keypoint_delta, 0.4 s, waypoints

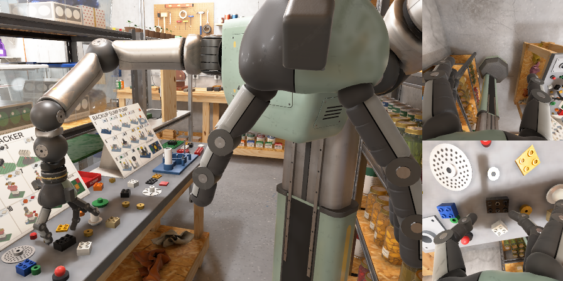R -395 450 753, 0 100 0, 43 0 90, 57, tips 0 -38 144, 23 103 129, 0 37 146, -23 103 129. L 64 105 216, 0 100 1, -93 0 37, 126, tips 0 76 145, 23 -74 147, 0 -74 147, -23 -74 147. Base. Camera 502, 0 25 97, 100 -1 0

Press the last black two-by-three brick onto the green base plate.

R499502504497499497501499505t500500500i500499500m500500500r500499500 L500500500 B500500500
